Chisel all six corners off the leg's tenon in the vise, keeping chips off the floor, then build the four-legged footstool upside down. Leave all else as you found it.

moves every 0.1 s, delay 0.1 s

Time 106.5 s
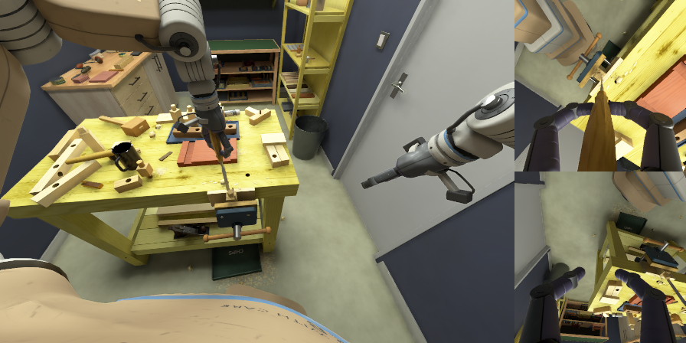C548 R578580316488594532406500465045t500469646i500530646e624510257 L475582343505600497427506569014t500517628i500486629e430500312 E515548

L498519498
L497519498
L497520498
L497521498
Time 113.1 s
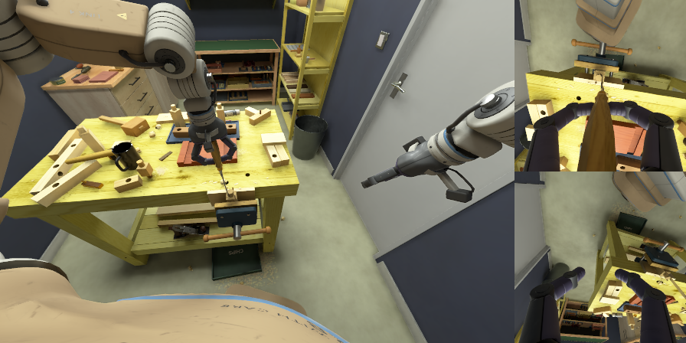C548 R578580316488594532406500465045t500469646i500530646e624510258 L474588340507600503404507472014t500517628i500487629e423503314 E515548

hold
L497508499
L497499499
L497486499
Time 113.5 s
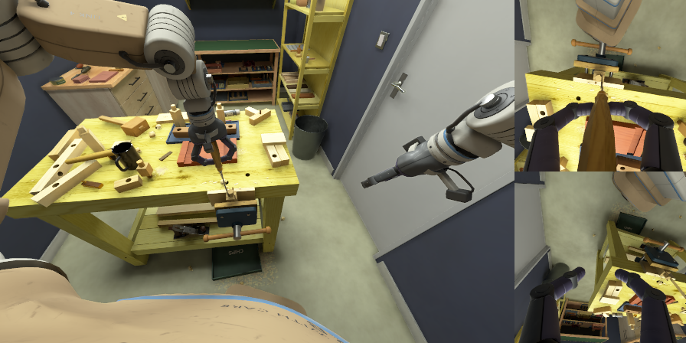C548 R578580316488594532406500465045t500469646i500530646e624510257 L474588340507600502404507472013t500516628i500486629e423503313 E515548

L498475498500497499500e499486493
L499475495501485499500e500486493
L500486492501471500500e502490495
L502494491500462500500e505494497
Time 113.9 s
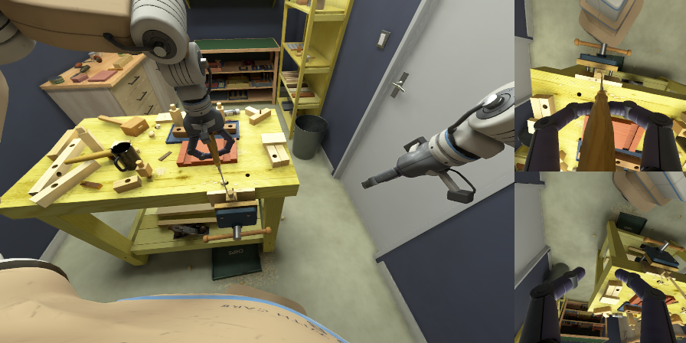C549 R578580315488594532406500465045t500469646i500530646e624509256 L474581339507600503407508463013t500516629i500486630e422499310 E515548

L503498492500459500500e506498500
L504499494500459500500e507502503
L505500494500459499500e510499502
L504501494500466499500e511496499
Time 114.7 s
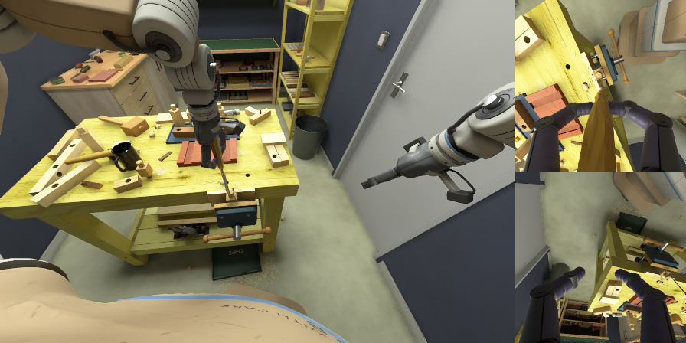C549 R578580315488594532406500465045t500469646i500530646e624509256 L476580335502600508476508403013t500516629i500486630e426496309 E515548

hold
L500500499500500500500
L501501500
L501501500
L500501499
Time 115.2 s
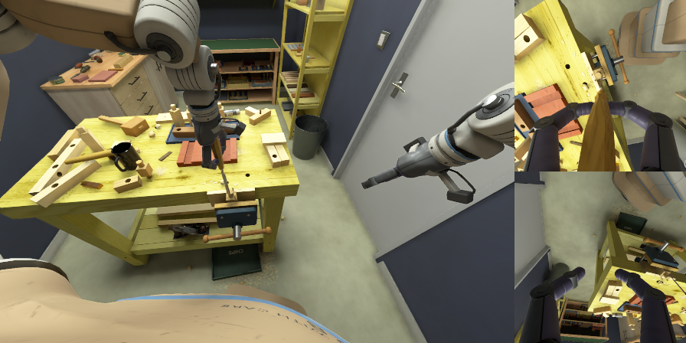C549 R578580315488594532406500465045t500469646i500530646e624509256 L476581335502600508477508403013t500516629i500486630e427496309 E515548

L499501499
L499501499
L499501499
hold
hold
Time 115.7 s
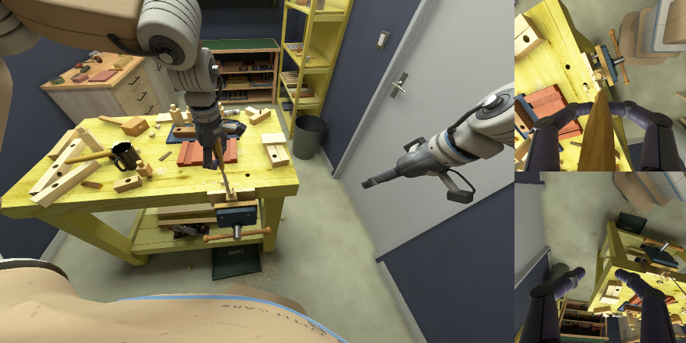C549 R578580315488594532406500465045t500469646i500530646e624509256 L477581335502600508477508403013t500516629i500486630e427497310 E515548

L499505499
L499508499
L499512499
L498515500
L498517500
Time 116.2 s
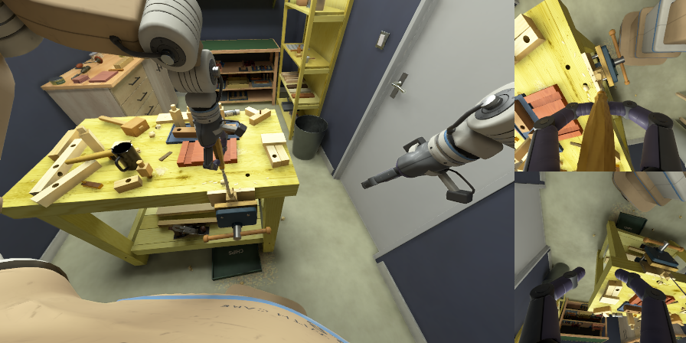C549 R578580316488594532406500465045t500469646i500530646e624510257 L477582336502600508477508403013t500516628i500486629e427497311 E515548

L497518501
L497519501
L497520500
L497520499
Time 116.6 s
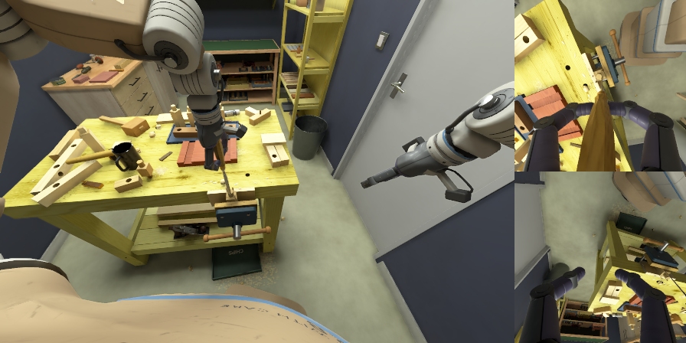C548 R578580316488594532406500465045t500469646i500530646e623510258 L477583337502600508477508403014t500516628i500486629e427498312 E515548

L496521499
L496521500
L496522500
L496522500
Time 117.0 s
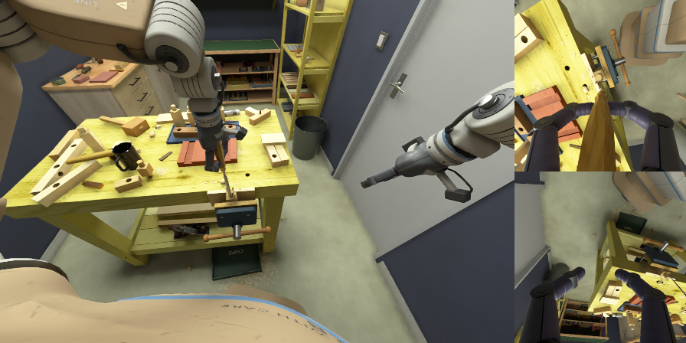C548 R578580316488594532406500465045t500469646i500530646e623510258 L477585337502600508477509403014t500516628i500486629e427499312 E515548

L497522500
L497521500
hold
hold
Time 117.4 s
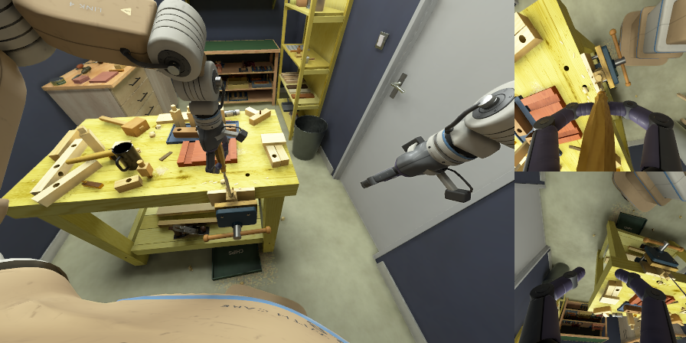C548 R577580316488594532406500465045t500469646i500530646e623510258 L477586337502600508477508403014t500516628i500486629e427500313 E515548

hold
L496517499
L496518499
L497519499
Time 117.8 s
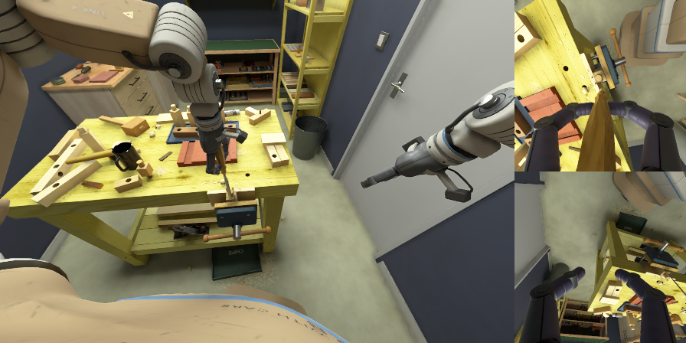C548 R578580316488594532406500465045t500469646i500530646e623510258 L477587337502600508477508403014t500516628i500486629e427501313 E515548

L497520499
hold
hold
hold
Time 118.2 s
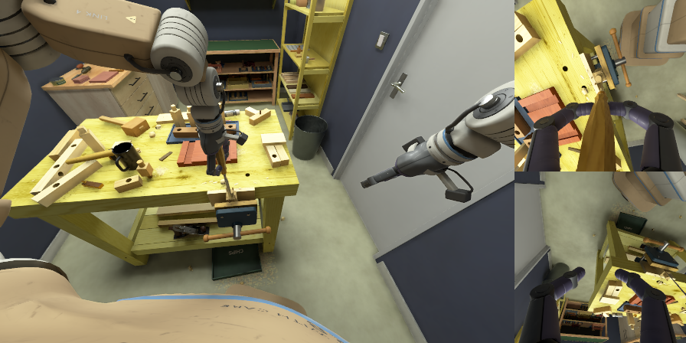C548 R578580316488594532406500465045t500469646i500530646e623510258 L477588337502600508477508403014t500516628i500486629e427502314 E515548

L496506499
L496495499
L497485499e500489494
L499474497
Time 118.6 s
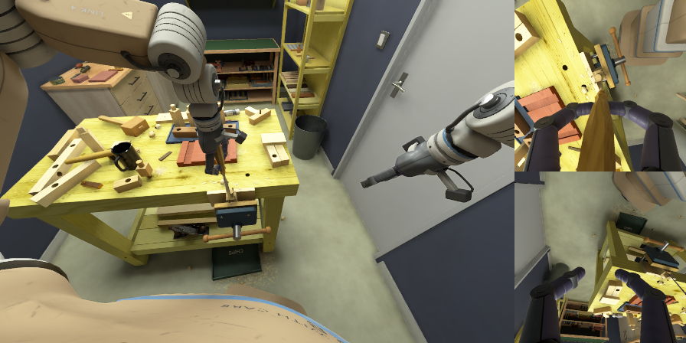C549 R578580316488594532406500465045t500469646i500530646e623509256 L476587336502600507477507403013t500516629i500486630e427501312 E515548

L498466495
L497466496
L498478498
hold
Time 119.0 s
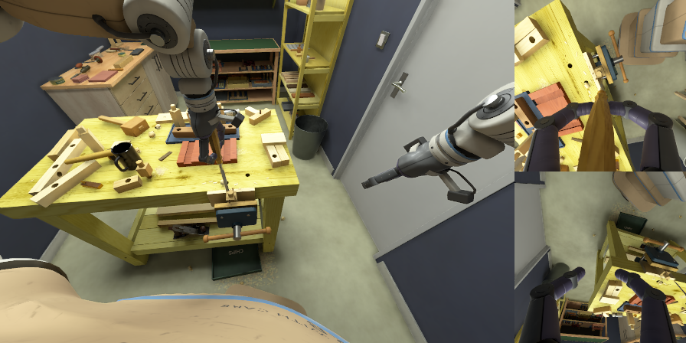C549 R578580315488594532406500465045t500469646i500530646e624509256 L476574335502600508477508403013t500516629i500486630e426494308 E515548

L499499500
hold
L499499498500502500500
R497498500500497500500t500505499i500494499 L500498498500513500500
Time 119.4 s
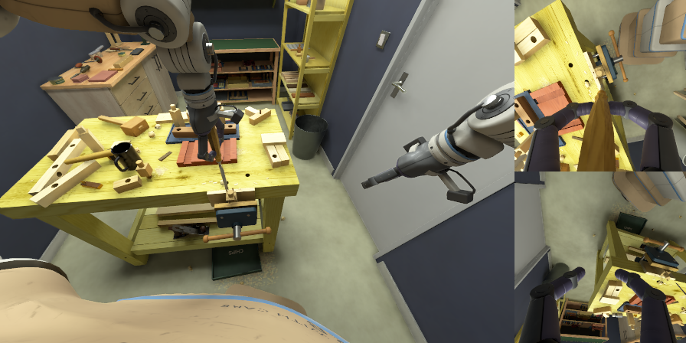C549 R578580315488594532406500465045t500469646i500530646e624509256 L476574335502600508476508403013t500516629i500486630e426493307 E515548

R494497501500493500500t500503500i500498500e495495503 L501498499500526500500
R491496503500490499500t500506499i500491499e493491503 L501497499500538500500
R489494504500487499500t500500501i500501501e491492505 L501497499500548500500
R489494504499486499500t500499500 L501497499500552499500
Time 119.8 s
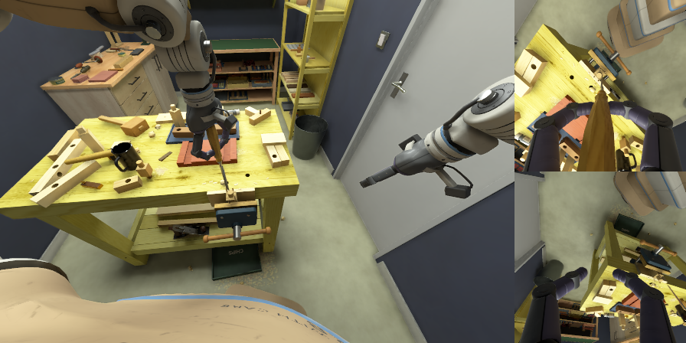C549 R575579317486594530411501455035t500473646i500525646e622507257 L476573335505600506437508423013t500516629i500486630e425492306 E515548

R490494504499487499500 L502497499500552499500e503495496
R489495505500487499500 L503496499500554500500
R489495504500487500500 L505496498501553500500
R489495504500487500500 L507496498501553500500
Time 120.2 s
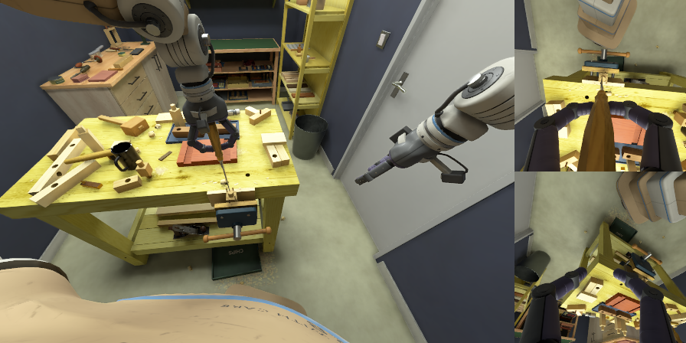C549 R570577319481595526422502438040t500472646i500528647e619505259 L478572335508600501401508489013t500516629i500486630e426490304 E515548

R490495504500487499500 L507497498500552500500
R490494504499487499500 L507497498500552500500
R489494504499487499500 L508497498500553500500
R489494504500487499500 L510497498501553500500e523500501
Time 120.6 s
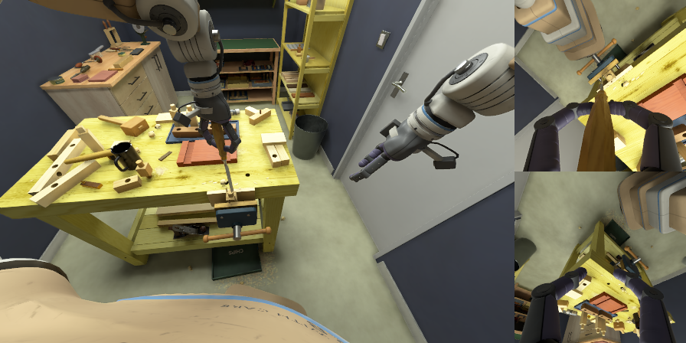C549 R566575321477595521435501424040t500472646i500528647e615504262 L481571335507600495422508561013t500516629i500486630e431488303 E515548

R489494504500487499500 L511497498501553500500e524503503
R489495505500487499500 L512497497500553500500e526501500
R489495505500487500500 L513497497500553500500e528500497
R490494504500487500500 L513496497501553500500e528499495
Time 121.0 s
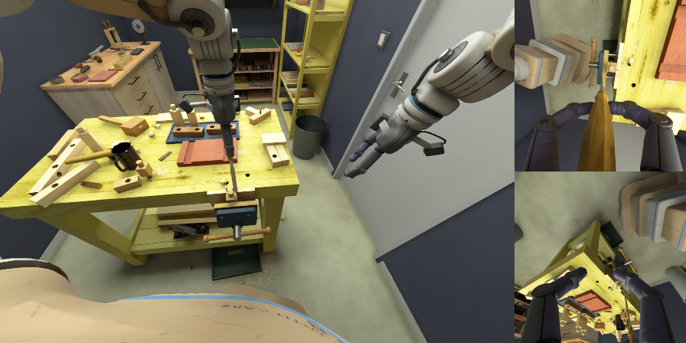C549 R561573323475596516451502413040t500472646i500528647e609502265 L486571334501600492487508599013t500516629i500486630e440487303 E515548

R489494503500487499500 L513496497501553500500e527500495
R489494503499487499500 L514496497500553500500e527499493
R488495504499486499500 L517497497500553500500e526501493
R488495505500486499500 L520498496501554498500
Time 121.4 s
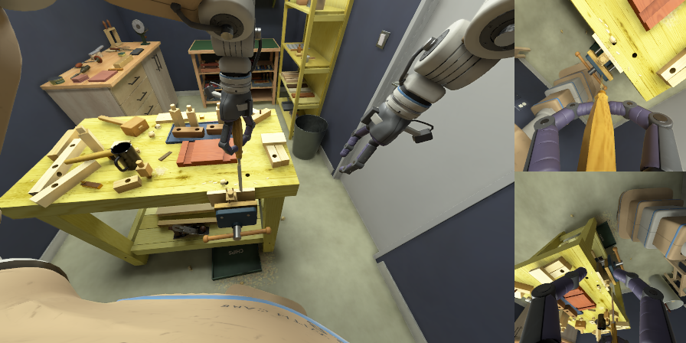C549 R557571325473596509469501405040t500472646i500528647e602500268 L492569334495600494561508579013t500516629i500486630e451486300 E515548

R489495505500487499500 L523501495503551494500
R489495504500487499500 L529506495506544486500
R488496503500487499500 L535511494506533477500
R486499504500488499500 L537515494505521472500
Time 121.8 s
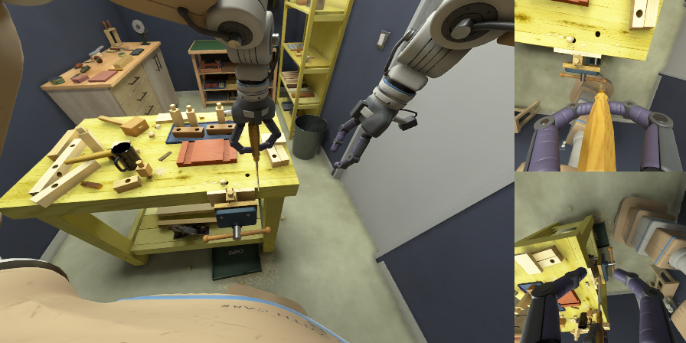C549 R552569328473596504489501401040t500472646i500528647e592498272 L504572332506600501597494522013t500516629i500486630e453486299 E515548

R487502504500489499500 L537517495504511469500
R489507502500491499500 L536518495503505468500
R492510500500494500500 L535517494503501467500
R495512499 L536517494502500467500
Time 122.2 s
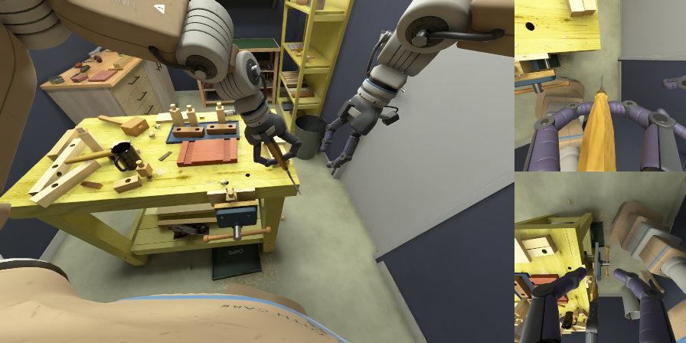C549 R548572329474597499505500400040t500472646i500528647e584499274 L522579330548588503588452504013t500516629i500486630e440495309 E515548

R497512498 L534517495501499469500
R498510498 L527514496501499475500
R498508497500500500500 L520510497501499481500
L510504498500499489500
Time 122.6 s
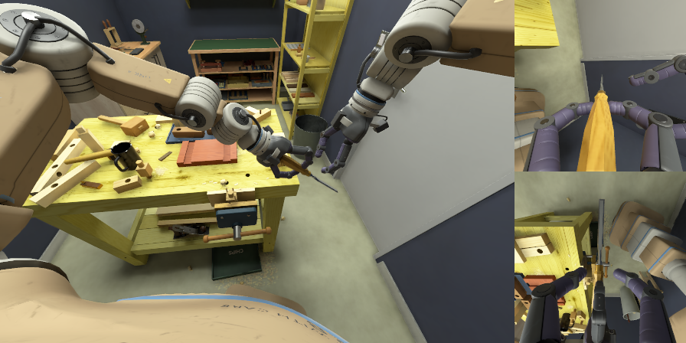C549 R546577330474597499506500400040t500472646i500528647e584502276 L535586329578563504563422502013t500516629i500486630e431515318 E515548

L503501498
hold
hold
hold
hold
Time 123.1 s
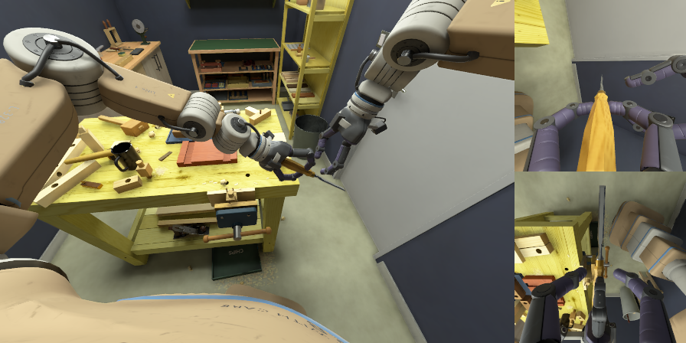C549 R546577329474597499506500400040t500472646i500528647e584502276 L537587329582557505557418503013t500516629i500486630e429521319 E515548

R501500498
R502500497 L501498499
hold
hold
hold
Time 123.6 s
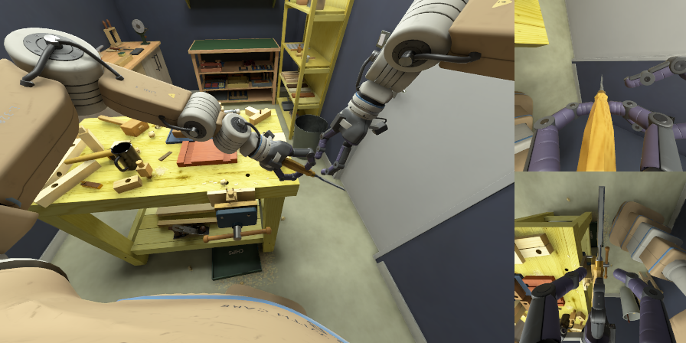C549 R546577329474597499506500400040t500472646i500528647e585502276 L537587329582557505557418503013t500516629i500486630e430521319 E515548

R496507497500501498500t500503500i500496500
R492515497501501497500t500504500i500494500
R492517497501501497500t500504500
R494515498t500504500
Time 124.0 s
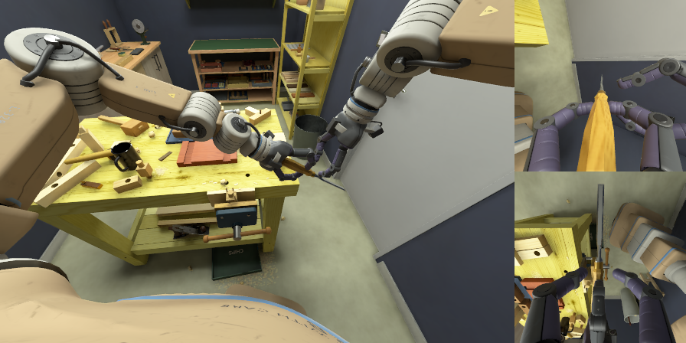C549 R545581329476597499505500400035t500474646i500525647e584504277 L537587329582557505557418503013t500516629i500486630e430521319 E515548

R496514498t500505499i500492498
R497513497t500502500i500499500
R499507498
R500502498
